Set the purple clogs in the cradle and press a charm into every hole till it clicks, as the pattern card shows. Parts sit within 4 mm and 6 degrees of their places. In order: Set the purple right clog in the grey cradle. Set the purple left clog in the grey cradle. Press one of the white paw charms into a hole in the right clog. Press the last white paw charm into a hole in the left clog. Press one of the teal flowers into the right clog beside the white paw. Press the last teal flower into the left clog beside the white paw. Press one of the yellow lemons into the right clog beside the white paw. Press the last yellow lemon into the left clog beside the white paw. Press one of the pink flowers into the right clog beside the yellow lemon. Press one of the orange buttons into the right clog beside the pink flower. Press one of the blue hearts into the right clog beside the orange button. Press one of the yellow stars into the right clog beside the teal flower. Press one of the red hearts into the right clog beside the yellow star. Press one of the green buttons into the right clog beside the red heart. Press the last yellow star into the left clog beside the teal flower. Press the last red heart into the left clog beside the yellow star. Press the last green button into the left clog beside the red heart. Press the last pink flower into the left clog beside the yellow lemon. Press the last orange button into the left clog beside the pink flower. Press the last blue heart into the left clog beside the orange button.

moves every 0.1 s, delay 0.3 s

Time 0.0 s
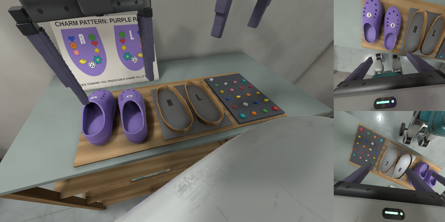C548 R542525339499600500415499447128e597482293 L475542304500600500585500553128e424487250 E467549

hold
R500498500 L500498500
R500492500e500492500 L500492500e500492500
R500485500e500484500 L500485500e500484500
R500479500e500480500 L500479500e500480500
R500475500e498478500 L500475500e501479500
R500475500e498478500 L500475500e502478500
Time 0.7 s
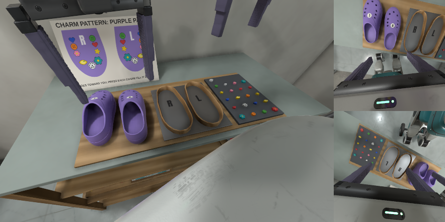C548 R542524339499600500415499447128e597483293 L475541304500600500585500553128e424488249 E467549

R500479500e499479500 L500479500e501479500
R500481500e500480500 L500481500e500480500
R500480500e500480500 L500480500e500480500
R500481500e501481500 L500481500e500480500
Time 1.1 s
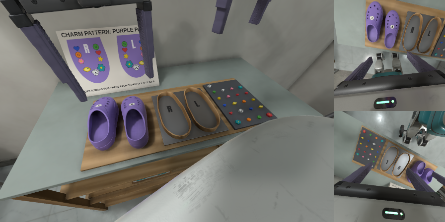C548 R542523339499600500415499447128e596481293 L474540304500600500585500553128e425487249 E467549

R500481500e500480500 L500480500e500480500
R500481500e500480500 L500481500e500481500
R500481500e500481500 L500482500e499481500
R500485500e502483501 L500486500e498482501
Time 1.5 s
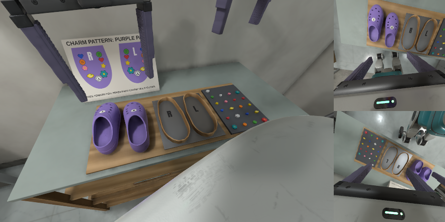C548 R542523339499600500415499447128e596483293 L474540304500600500585500553128e425488249 E467549

R500492500e503488501 L500492500e498488501
hold
hold
R500500500
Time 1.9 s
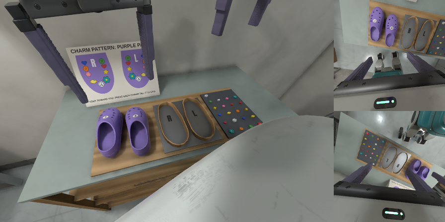C548 R542525339499600500415499447128e597482294 L475542304500600500585500553128e424487250 E467549

hold
hold
B500500497
B500500489
B500500477
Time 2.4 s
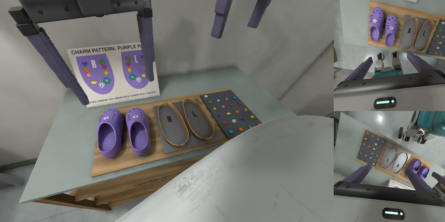C548 R542525339499600500415499447128e597482294 L474542304500600500585500553128e424487250 E467549

R501500500 L501500500 B500500466
R502500500 B500500456
L501500500 B500500448
B500500440
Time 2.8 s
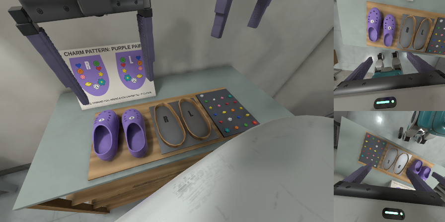C548 R542525339500600500415500447128e597482293 L475542304500600500585500553128e424487250 E467549

B500500433
L501500500 B500500428
B500500425
B500500424
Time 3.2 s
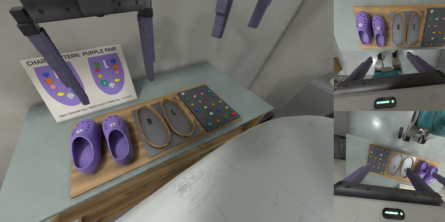C548 R542525339499600500415499447128e597482293 L475542304500600500585500553128e424487250 E467549

B500500424
B500500426
B500500429
B500500434
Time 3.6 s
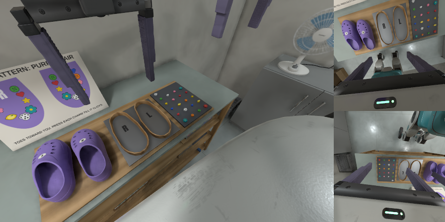C548 R542525339499600500415499447128e595482296 L475542304500600500585500553128e423487247 E467549

B500500441
B500500449
B500500458
B500500468
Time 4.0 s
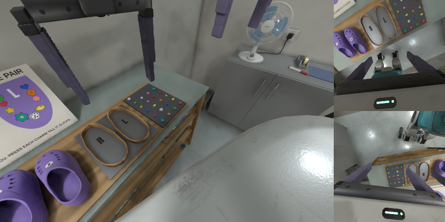C548 R542525339499600500415499447128e597482293 L475542304500600500585500553128e424487250 E467549

L499500500 B500500479
B500500490
R498500500 B502500505
L499500500 B506500522
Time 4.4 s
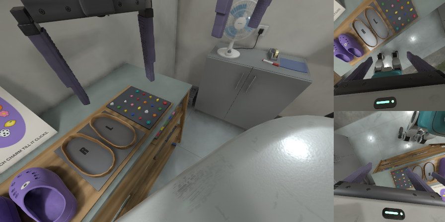C548 R542525339499600500415499447128e597482293 L475542304500600500585500553128e424487250 E467549

R498500501 L498500500 B512500539
B516501552
R498500501 L498500501 B517501558
B517501557
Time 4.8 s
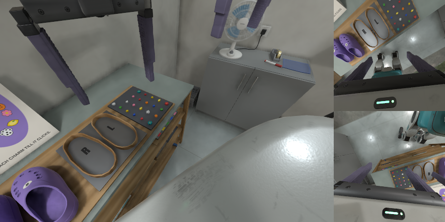C548 R542525339499600500415499447128e597482294 L474542304499600500585500553128e423487250 E467549

B514501548
B510500534
B504500516
R503500499
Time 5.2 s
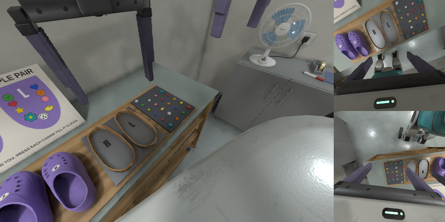C548 R542525339500600500415500447128e599482291 L474542304500600500585500553128e425487250 E467549

L502499499
L501500500
R499500501
hold
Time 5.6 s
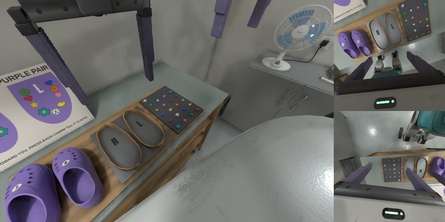C548 R542525339500600500415500447128e597482294 L474542304500600500585500553128e423487250 E467549

hold
E501500
E514500
E541501
E570502
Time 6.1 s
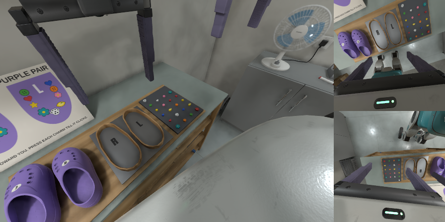C548 R542525339499600500415499447128e597482294 L474542304500600500585500553128e424487250 E467549

E587502
E583502
E558501
hold
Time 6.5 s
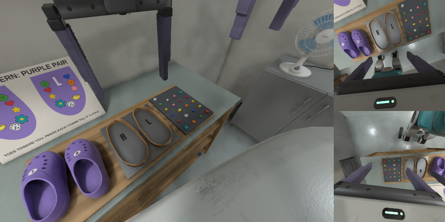C549 R557525332499600500409499460128e605482279 L485542306500600500591500541128e427487260 E476549

hold
hold
hold
hold
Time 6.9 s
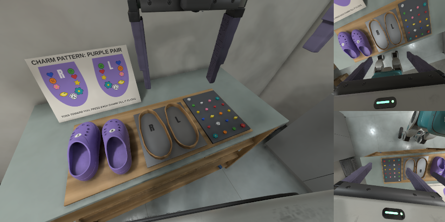C549 R584525310499600500401499488128e614482246 L508542307500600500599500512128e439487280 E493549

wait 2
R501500500500501500500
R504500500500503501500
R508501500501506502500
R512501500502510502500
R517502500502513503500
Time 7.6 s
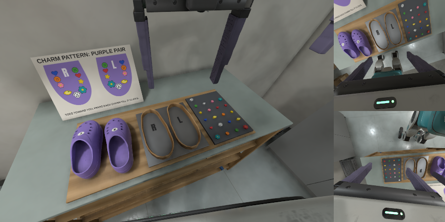C549 R585525310499600500400499491128e615482245 L508542307500600500599500512128e439487280 E493549

R521503501502517505500e510509490
R524506501501520506500e511511488
R527508499501523506500e513515488
R529511499501525507500e514519487
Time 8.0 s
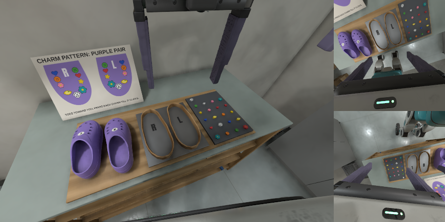C549 R591525310495600503400495507128e618485242 L508542307500600500599500512128e439487280 E493549

R530514499500527509500e515522488
R530519500498529510500e516525489
R529524501497530511500
R526528502495530512500
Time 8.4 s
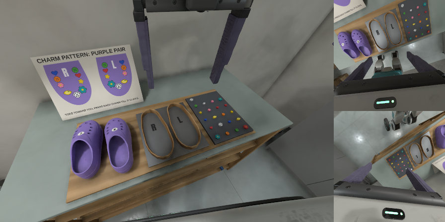C549 R603529309485599508411483542128e623492237 L508541307500600500599500512128e439487280 E493549

R522532503493530513500e513532497
R517536506492530513500e513535501
R511539509490529512500e511536505
R505541512488528512500e509536512
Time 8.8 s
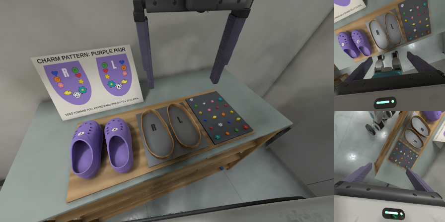C549 R616543310470594513450473582128e632508232 L508542307500600500599500512128e439487280 E493549

R498543515486527511500e506534514
R491542518485525510500e504532519
R485539520484523508500e502529524
R480536522483521506500
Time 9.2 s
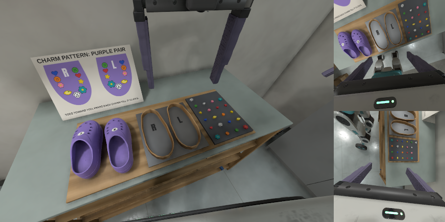C549 R619561315457590512495484599128e636524237 L508542307500600500599500512128e439487280 E493549

R477534523483520503500
R474530524484518501500e493515531 Le500500500
R473524525485517498500e492508533
R472519527485518496500e489503536
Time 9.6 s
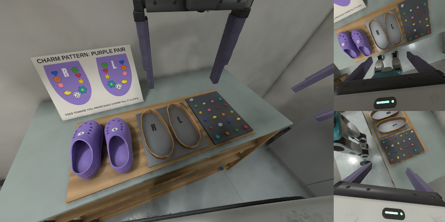C549 R611577325451587505528510595128e635536249 L508542307500600500599500512128e439487280 E493549

R474516525487517493500e487499533 Le500499499
R479511522489515491500e488495529
R482505521491515490500e487491528
R485502521493515489500e486487525 Le499498500
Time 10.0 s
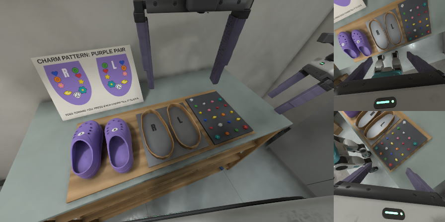C549 R600586335455589497549527583128e632538260 L508542307500600500599500512128e439487280 E493549

R489499520495515488500e485484523
R493496519497514487500e486482519
R497493518499513487500e487483516
R499491516500513488500e488483513
